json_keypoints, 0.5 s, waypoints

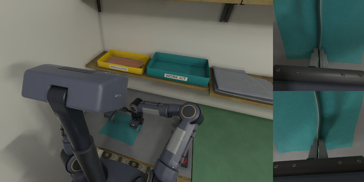R 405 4 14, 0 0 -100, 100 -10 0, 2. L 423 194 13, -1 0 -100, -100 10 0, 2. Base. Camera -167 -180 819, 74 24 -62, 32 -95 1
{"right": {"points": [404.7, 3.6, 133.5, 393.6, 5.3, 13.5, 415.8, 3.1, 13.5]}, "left": {"points": [424.0, 193.9, 133.4, 412.3, 194.8, 13.5, 434.5, 192.7, 13.4]}, "base": [0.0, 0.0, 0.000]}

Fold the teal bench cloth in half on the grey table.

{"right": {"points": [403.1, 4.0, 153.4, 392.8, 5.0, 33.4, 414.9, 3.0, 33.5]}, "left": {"points": [422.8, 194.5, 154.6, 411.0, 195.3, 34.7, 432.6, 193.2, 34.5]}, "base": [-0.4, 0.0, 0.000]}
